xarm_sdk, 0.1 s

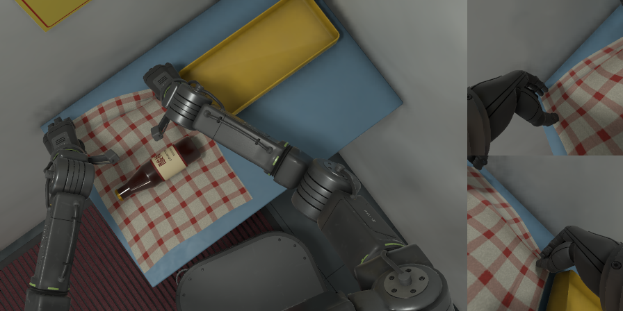R 597 -11 14, 3 1 -100, 96 27 3, 0, tips 12 29 105, 14 41 105, 2 40 106, -11 38 102, -23 40 91. L 565 190 33, 3 0 -100, -99 -10 -3, 47, tips 12 -10 104, 18 -69 105, 3 -69 105, -11 -69 102, -23 -71 92. Base. Camera 257 -40 1296, 12 -4 -99, -40 -92 -1
right.set_servo_cartesian([596.9, -10.8, 13.9, 178.1, 0.1, 105.8])
right.set_gripper_position(0)
right.move_thumb(11.8, 28.5, 105.2)
right.move_index(14.3, 41.4, 105.0)
right.move_middle(2.4, 40.2, 106.1)
right.move_ring(-10.7, 38.0, 102.5)
right.move_little(-23.4, 39.7, 91.5)
left.set_servo_cartesian([564.7, 189.7, 33.4, -178.4, 0.0, -84.4])
left.set_gripper_position(493)
left.move_thumb(12.3, -9.8, 104.0)
left.move_index(17.6, -69.1, 105.2)
left.move_middle(3.4, -69.2, 105.2)
left.move_ring(-10.6, -68.8, 102.4)
left.move_little(-23.4, -71.2, 91.9)
base.move(0.0, 0.0, 0.0)

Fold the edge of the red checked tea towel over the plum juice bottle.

right.set_servo_cartesian([596.3, -11.3, 11.7, 178.3, 0.1, 105.8])
right.move_thumb(13.8, 47.4, 98.3)
right.move_index(16.5, 31.0, 100.8)
right.move_middle(3.8, 33.6, 102.7)
right.move_ring(-10.7, 37.9, 102.5)
right.move_little(-23.3, 40.3, 91.5)
left.set_servo_cartesian([575.3, 188.0, 27.9, -179.1, -0.2, -84.4])
left.set_gripper_position(501)
left.move_thumb(12.2, -9.4, 104.0)
left.move_index(17.9, -69.5, 104.7)
left.move_middle(3.7, -68.7, 105.4)
left.move_ring(-10.5, -70.3, 102.4)
left.move_little(-23.1, -72.1, 91.5)
